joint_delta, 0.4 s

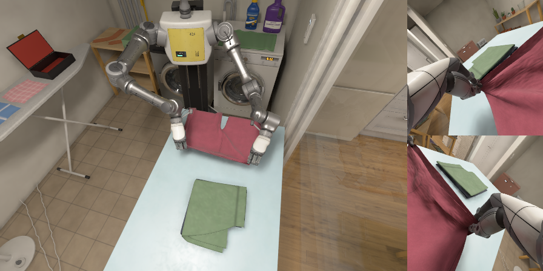R joints 80 34 -83 83 -134 57 -109, 714 -2 81, 10 2 -99, 98 17 11, 0, tips 17 42 134, 25 55 136, 4 53 136, -12 51 131. L joints 36 31 -2 77 52 -58 -23, 808 360 82, 31 -16 -94, -84 42 -34, 0, tips 18 -50 133, 28 -58 137, 5 -47 131, -11 -51 131. Torso joints 694. Base. Camera 1324 158 986, -60 -4 -80, -2 100 -4

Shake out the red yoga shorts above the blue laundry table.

R477475495423433453518500t505536482i495478490m501487493r500501500 L536460494393480607466500t504468482i491526488m500502499r500499500 B500500500
